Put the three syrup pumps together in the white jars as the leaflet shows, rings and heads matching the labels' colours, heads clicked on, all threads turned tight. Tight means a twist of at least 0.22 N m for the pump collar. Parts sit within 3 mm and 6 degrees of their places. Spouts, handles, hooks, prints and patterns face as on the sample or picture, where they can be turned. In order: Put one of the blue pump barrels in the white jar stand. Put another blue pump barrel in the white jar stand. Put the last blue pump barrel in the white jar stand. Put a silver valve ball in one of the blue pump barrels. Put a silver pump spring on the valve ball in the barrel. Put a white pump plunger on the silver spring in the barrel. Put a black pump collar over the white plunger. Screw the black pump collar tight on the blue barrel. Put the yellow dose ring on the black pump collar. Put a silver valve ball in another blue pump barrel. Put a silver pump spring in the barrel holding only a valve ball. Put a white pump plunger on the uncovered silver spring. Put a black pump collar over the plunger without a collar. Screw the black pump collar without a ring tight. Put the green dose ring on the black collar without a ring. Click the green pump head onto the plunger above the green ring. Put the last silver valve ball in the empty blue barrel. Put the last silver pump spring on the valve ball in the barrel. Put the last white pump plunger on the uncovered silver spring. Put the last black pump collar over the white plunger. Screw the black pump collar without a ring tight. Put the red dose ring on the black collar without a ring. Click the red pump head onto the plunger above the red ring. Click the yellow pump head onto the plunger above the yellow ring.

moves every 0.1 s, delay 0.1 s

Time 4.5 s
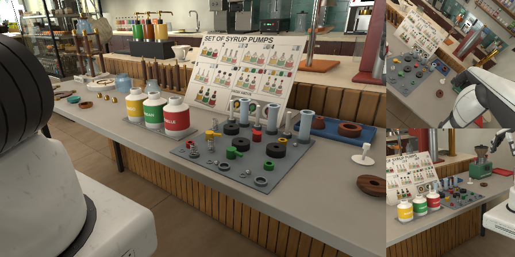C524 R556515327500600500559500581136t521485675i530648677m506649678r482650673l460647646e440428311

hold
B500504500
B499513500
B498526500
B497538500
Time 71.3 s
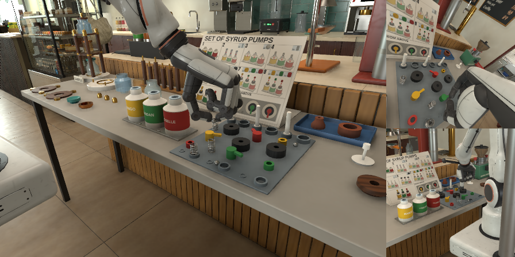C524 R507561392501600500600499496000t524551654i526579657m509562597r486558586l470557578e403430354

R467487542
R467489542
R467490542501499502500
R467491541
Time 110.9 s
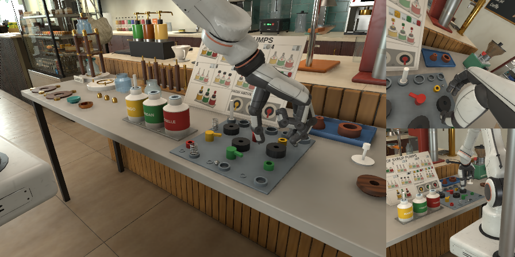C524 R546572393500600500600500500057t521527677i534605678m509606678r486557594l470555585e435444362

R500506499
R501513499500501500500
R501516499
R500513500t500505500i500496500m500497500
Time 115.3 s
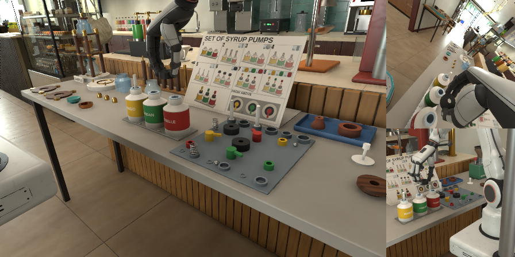C524 R473538446501600500427500568040t521535676i534596678m508598677r486560579l469559572e421439371

R460491530499475501500
R459494530499480501500
R461498530500486501500
R467503525500493501500
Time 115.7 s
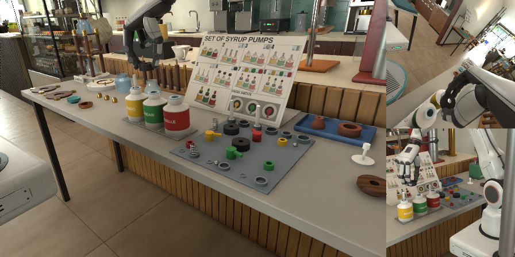C524 R456534459501600500406501535040t521535676i534596678m508598677r486560579l469559572e419442380

R477508517500497502500
R488510508
R496506501
R499501499
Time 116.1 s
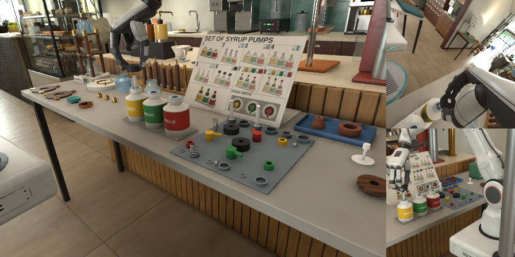C524 R445537467500600499404500528040t521535676i534596678m508598677r486560579l469559572e417443385

hold
hold
hold
hold
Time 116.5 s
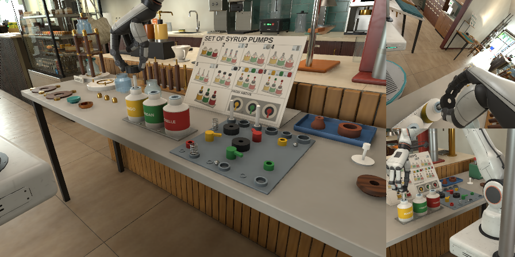C524 R445537467499600500404499528040t521535676i534596678m508598677r486560579l469559572e417443385

R501499498
hold
R501499498
hold
hold
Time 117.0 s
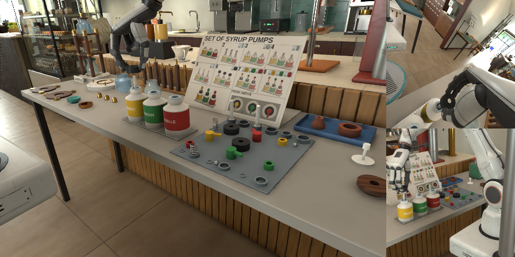C524 R445537467499600500404499528040t521535676i534596678m508598677r486560579l469559572e418443385

R499500499
R499501499500500499500
R499503499
R500504499
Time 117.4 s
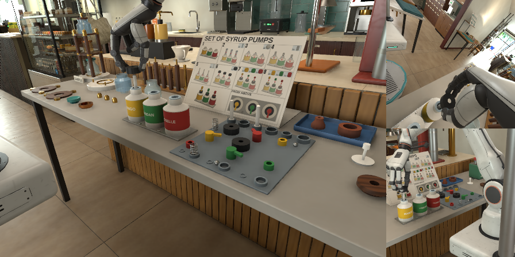C524 R445538467500600500404500528040t521535676i534596678m508598677r486560579l469559572e417443385

R500505499
R500505499
R500505499
R500504499
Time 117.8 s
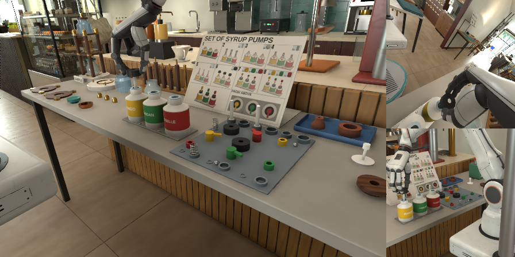C524 R445540467500600499404500528040t521535676i534596678m508598677r486560579l469559572e418444386

R499504499
R499505499
R500505499
R500504499
